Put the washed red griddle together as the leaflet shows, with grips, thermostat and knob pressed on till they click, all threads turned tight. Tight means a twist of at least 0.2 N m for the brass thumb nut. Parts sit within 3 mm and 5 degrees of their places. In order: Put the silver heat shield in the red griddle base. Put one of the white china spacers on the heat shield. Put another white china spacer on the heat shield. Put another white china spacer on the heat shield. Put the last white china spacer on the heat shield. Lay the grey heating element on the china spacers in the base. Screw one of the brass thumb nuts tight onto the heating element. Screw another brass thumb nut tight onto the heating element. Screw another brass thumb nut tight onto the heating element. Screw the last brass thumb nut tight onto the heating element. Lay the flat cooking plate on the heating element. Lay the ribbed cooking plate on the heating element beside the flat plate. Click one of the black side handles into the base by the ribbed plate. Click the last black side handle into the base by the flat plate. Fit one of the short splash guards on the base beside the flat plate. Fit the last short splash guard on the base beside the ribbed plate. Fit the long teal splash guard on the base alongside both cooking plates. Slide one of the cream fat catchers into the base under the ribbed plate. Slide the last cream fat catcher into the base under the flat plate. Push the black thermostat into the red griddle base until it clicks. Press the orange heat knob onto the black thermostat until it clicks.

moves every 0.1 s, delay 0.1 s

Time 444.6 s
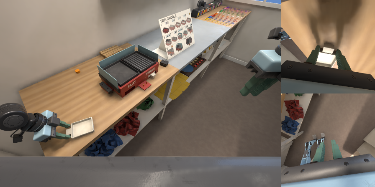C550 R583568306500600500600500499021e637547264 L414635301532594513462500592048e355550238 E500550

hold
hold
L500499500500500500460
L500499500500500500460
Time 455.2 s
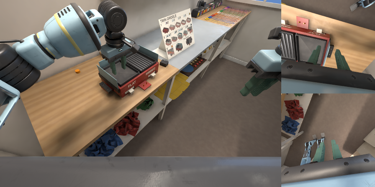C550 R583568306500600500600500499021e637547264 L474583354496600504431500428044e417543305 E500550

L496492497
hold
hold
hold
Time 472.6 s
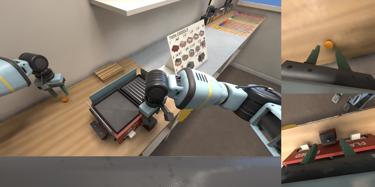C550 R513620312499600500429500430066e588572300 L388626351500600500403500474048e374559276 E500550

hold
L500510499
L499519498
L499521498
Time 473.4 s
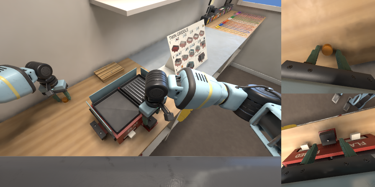C550 R513620312499600500429500430066e588572300 L387637350500600500403500474048e375563276 E500550

hold
hold
hold
L500500500500500500460
L500500500500500500460
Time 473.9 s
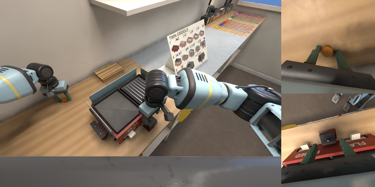C550 R513620312499600500429500430066e588572300 L387638350500600500404500474048e375563277 E500550

L500500500500500500460
L500500500500500500468
hold
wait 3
R511493501 L502487500
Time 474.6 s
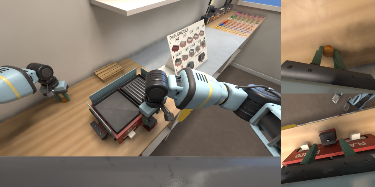C550 R513620312499600500429500430066e588572300 L387638350500600500404500474030e375563277 E500550

R523485503 L505474499
R534483505 L512463499
R542486506 L520460497
R545491506 L526458495500500501500
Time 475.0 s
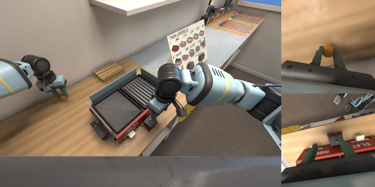C550 R524614314499600500428500430066e596569298 L391625350500600500404500474030e373559276 E500550

R546496505e539489479 L530459494
R547498504 L534463492
R548499505 L538466490
R546501504 L542471488e505489508
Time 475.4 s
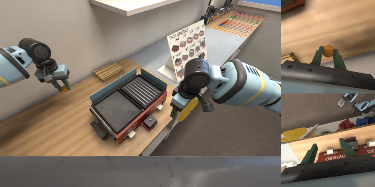C550 R545612316499600500429500430066e613565289 L405608347499600500404499474030e373554277 E500550

R542501503 L543474488e507489510
R533502502 L544478487
R523503501 L545481486
R512502500 L547484485
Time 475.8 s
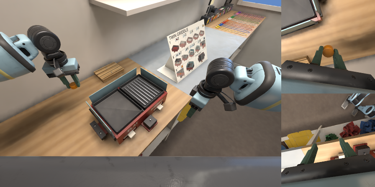C550 R561613317499600500429500430066e626562278 L424597341499600500404499474030e376550281 E500550

R504501500 L548486485
L548489485e520495518
L549492485e522495519
L550494484e525497519
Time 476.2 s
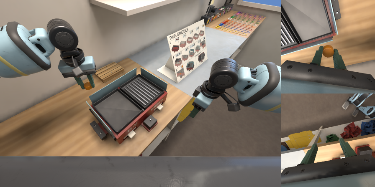C550 R563613317500600500429500430066e628562275 L445591334499600500404499474030e384548288 E500550

L549496484500499500500e528499519
L549498484e531499519
L549502484e533501519
L550503484e537501518
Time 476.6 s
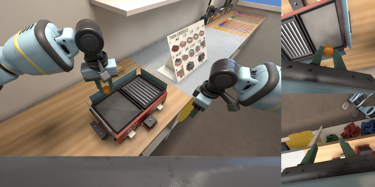C550 R563613317500600500429500430066e628562276 L465590329499600500404499473030e396547297 E500550

L549505485e537502515
L548510485e538505513
L548515485e539508511
L546520486e538510509
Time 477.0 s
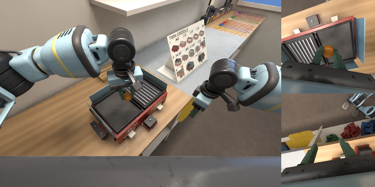C550 R563613317500600500429500430066e628562276 L489594321499600500404499473030e413548304 E500550

L542524488501500499500
L535533489
L527536492
L518533495
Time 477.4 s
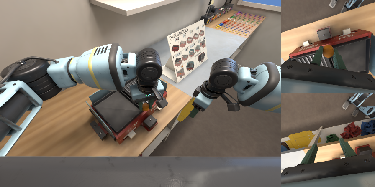C550 R563613317500600500429500430066e627562276 L506606316499600500404499473030e429554307 E500550

L510523497
L504512499
hold
hold
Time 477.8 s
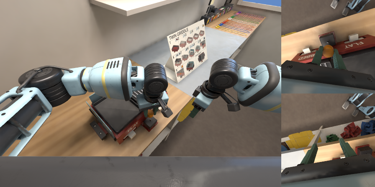C550 R563613317500600500429500430066e628562276 L510614315500600500404500473030e434560306 E500550

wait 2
L502502497
L504505495
L503508496
L501508499
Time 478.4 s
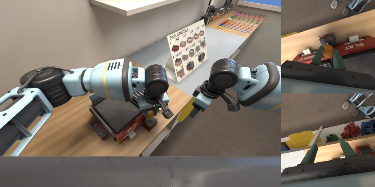C550 R563613317500600500429500430066e628562276 L511615314500600500404500473030e435561306 E500550

L500510500
L500511500
L500510500
L500509500
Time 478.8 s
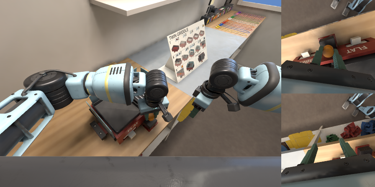C550 R563613317500600500429500430066e628562276 L511620313500600500404500473030e435563306 E500550

L500509500499500500500
L500508500
L500507500
L500507500
